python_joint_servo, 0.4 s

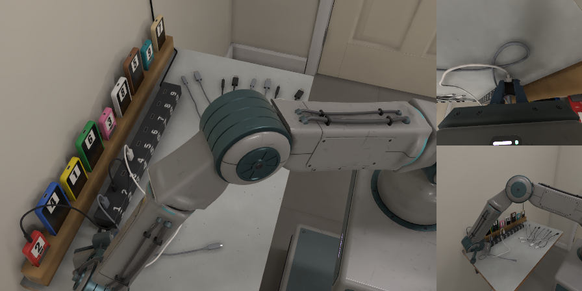R joints -32 63 9 80 -63 63 -43, 618 233 22, 38 -59 -71, 84 55 0, 20. Torso joints 523. Base. Camera 281 528 891, 18 -55 -81, -95 -31 -1
arm.servo_j([-0.562, 1.096, 0.152, 1.400, -1.103, 1.094, -0.743])
arm.gripper.move(0.020)
torso.move(0.523)
base.move(0.000, 0.000, 0.000)

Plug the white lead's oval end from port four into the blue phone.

arm.servo_j([-0.562, 1.104, 0.149, 1.398, -1.106, 1.089, -0.738])
arm.gripper.move(0.016)
